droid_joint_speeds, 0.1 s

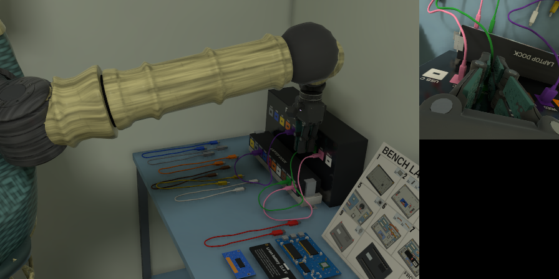R joints 109 48 48 78 110 67 -121, 847 -449 156, -2 1 -100, 61 79 -1, 9. Torso joints 777. Base. Camera -470 -927 862, 76 47 -45, 53 -85 2

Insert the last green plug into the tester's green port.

[0.00, 0.00, 0.00, -0.01, 0.00, 0.01, -0.01, 1.00, 0.000, 0.000, 0.000, 0.00]
